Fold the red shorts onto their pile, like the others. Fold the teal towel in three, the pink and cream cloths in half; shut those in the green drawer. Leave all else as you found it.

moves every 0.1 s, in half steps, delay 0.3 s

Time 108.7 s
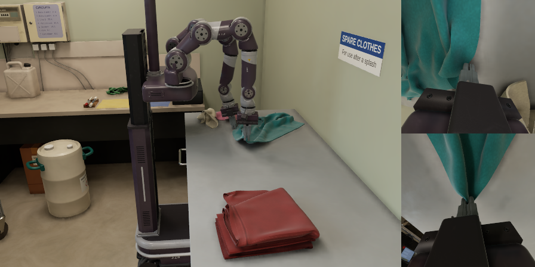C523 R553668637500600500599500490005e542541637 L545682708524597496404524515000e533557709

hold
L500500500
hold
L500502500
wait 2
L499496502500500504500
L498488504502500510500
L498480504502500514500
L499474502503500517500
L501472503503500512500
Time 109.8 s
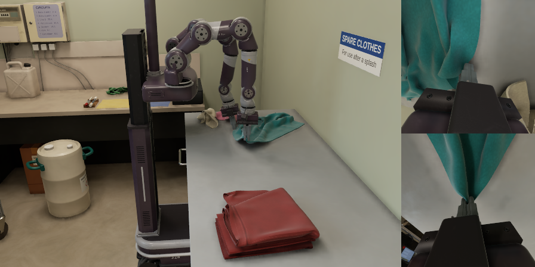C523 R553668637500600500599500490005e542541638 L545681708521598497403521515000e533556710

L506472501
L506478501499500502500
L504484502
hold
L499496502
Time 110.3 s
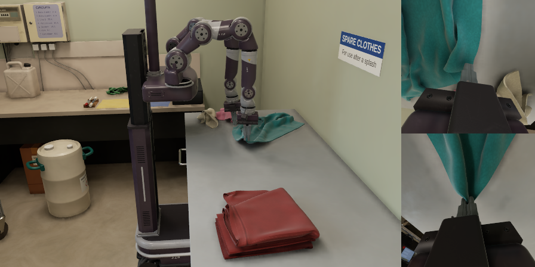C523 R553668637500600500599500490005e542541637 L547675708512599499402513515000e533548712

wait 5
L497500501
hold
hold
hold
L499498502500500500536
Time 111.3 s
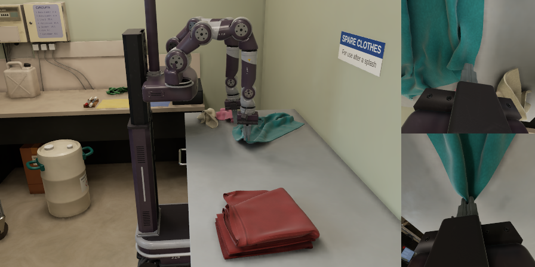C523 R553668637500600500599500490005e542541637 L547674708512599498402512515000e533548712

hold
hold
hold
hold
hold
L496504500
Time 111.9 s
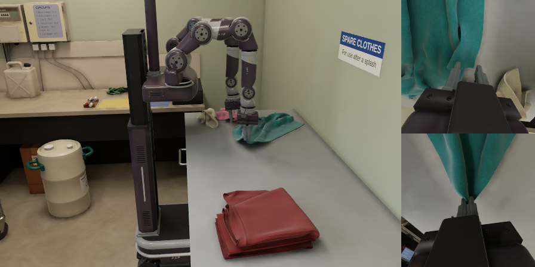C523 R553668637500600500599500490005e542541637 L547674708512599498402512515036e533547712

L494512499500498500500
L492518498500496500500
L492522498500494500500
L493526501
L497524501
L499520502
L499514502
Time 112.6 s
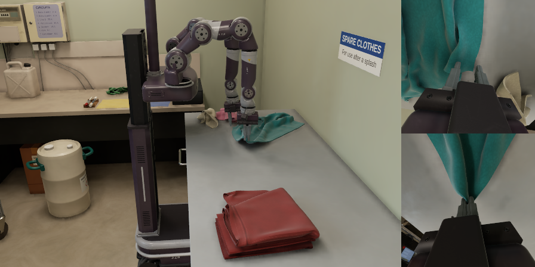C523 R553668637500600500599500490005e542541638 L546678708512599499401512512036e534553710

hold
hold
L497508501500500500500
hold
hold
